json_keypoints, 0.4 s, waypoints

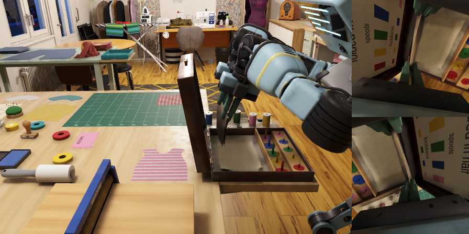R 571 -42 174, 35 -2 -94, 94 1 35, 2. L 566 75 172, 33 -1 -94, -94 0 -33, 7. Base. Camera 656 893 523, 7 -92 -40, -100 -6 -3
{"right": {"points": [529.0, -39.0, 286.5, 560.3, -42.0, 170.2, 581.2, -41.8, 177.9]}, "left": {"points": [525.7, 76.4, 285.5, 552.8, 75.4, 167.8, 578.3, 75.4, 176.8]}, "base": [0.0, 0.0, 0.000]}

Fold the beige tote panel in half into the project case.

{"right": {"points": [529.7, -38.4, 264.6, 562.0, -40.4, 148.6, 581.6, -40.3, 155.9]}, "left": {"points": [526.6, 78.0, 263.0, 554.8, 76.6, 145.7, 579.8, 76.7, 154.7]}, "base": [0.1, -0.2, 0.000]}
